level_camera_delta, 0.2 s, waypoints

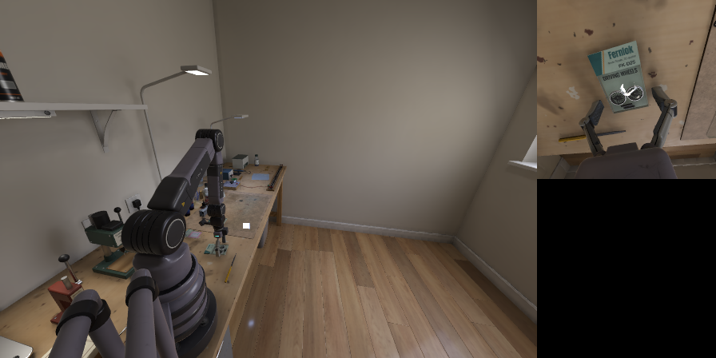R -216 592 643, 0 100 0, 7 0 100, 76. Camera 605, 0 37 93, 100 0 0

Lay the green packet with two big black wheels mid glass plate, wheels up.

R500500500500499500500
